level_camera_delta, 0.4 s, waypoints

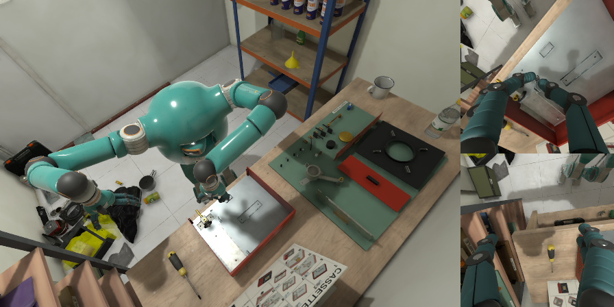R -499 755 277, -1 100 0, 81 1 58, 126, tips 0 -75 146, 12 74 147, -12 74 147. L -161 857 352, 0 100 1, 99 1 -15, 35, tips 0 10 146, 12 -10 147, -12 -74 146. Base. Camera 972, -11 83 54, 99 13 0

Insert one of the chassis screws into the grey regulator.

R500500500500500500500 L452542462499521500497t500499500i500502500m500501500 B500500500
